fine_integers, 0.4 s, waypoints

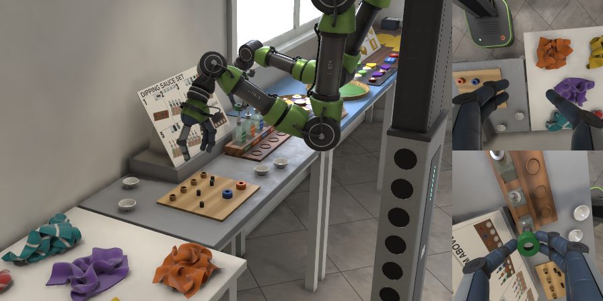R 620 -267 202, -3 1 -100, -97 24 3, 27, tips 0 -23 145, 12 20 146, -12 22 147. L 388 399 312, 0 0 -100, 17 99 0, 59, tips 0 38 145, 12 -38 146, -12 -38 146. Base. Camera -435 1652 968, 46 -79 -40, -87 -50 -1
61978,-26669,20186,19262,-24572,-436,2685,0,-2287,14514,1152,2013,14606,-1151,2202,14698,38798,39886,31247,-2648,-31279,-30,5894,0,3836,14545,1152,-3768,14647,-1152,-3768,14647,0,0,0

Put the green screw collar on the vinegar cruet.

61890,-26658,16037,19258,-24570,-435,1213,0,-1187,14209,1151,1246,14350,-1152,1232,14419,38818,39874,31244,-2648,-31284,-30,5933,0,3839,14516,1152,-3804,14656,-1152,-3804,14656,0,2,1
